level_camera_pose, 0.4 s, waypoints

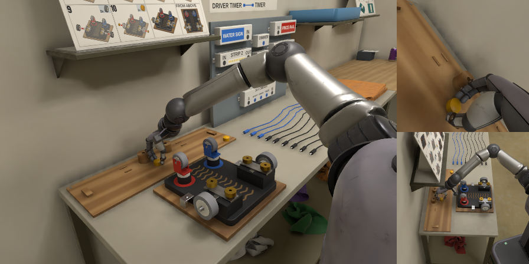R -148 408 730, -1 100 0, -77 -1 64, 26, tips 13 19 104, 19 57 105, 5 59 105, -8 34 55. Base. Camera 426, -2 40 92, 100 5 0
R463602433499600500423499564026t500500500i500500500m500500500r500500500 B500500500

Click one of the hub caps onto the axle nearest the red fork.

R463602432499600500423500564004t500504500i501493501m501492500
